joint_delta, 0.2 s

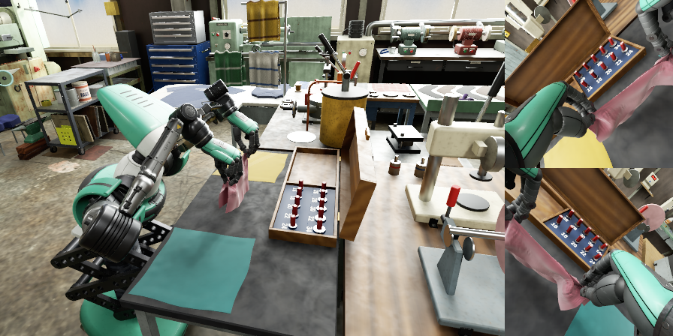R joints 149 50 -73 117 95 -101 63, 484 -120 148, 1 0 -100, 100 9 1, 0, tips 14 37 125, 23 50 125, 7 52 126, -10 42 56, -22 42 51. L joints 146 41 -72 111 93 -96 58, 500 61 148, 0 -1 -100, -97 26 -1, 0, tips 16 -48 121, 23 -57 126, 5 -55 125, -10 -43 56, -22 -42 51. Torso joints 41. Base. Camera 691 -884 606, -16 87 -47, 99 16 -3

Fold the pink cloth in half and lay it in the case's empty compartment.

R504494502488501496494500t506544475i495481490m497478486r500500500l500500500 L508497498491505499496500t504470482i496523489m499518489r500500500l500500500 B500500500
